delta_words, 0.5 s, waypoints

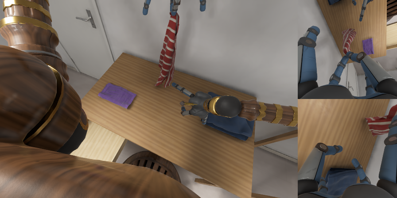R 227 648 350, -21 84 49, 74 -19 64, 50, tips 0 -35 179, 146 0 158, 0 35 179, -144 0 159. L 100 253 574, 5 100 4, 2 4 -100, 0, tips 0 9 180, 116 0 177, -2 -10 180, -115 0 177. Base. Head 26 59. Camera 1596, 0 86 51, 100 0 0

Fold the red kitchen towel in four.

R left 10 up 14 away 10 tipaway 12 cw 8 tipleft 7 open 1t500500500i499500500m500500500r498500498 L right 8 up 15 near 1 tipaway 1 ccw 11 tipright 2t500463470i500500500m502550453r500500500 B500500500 E500500
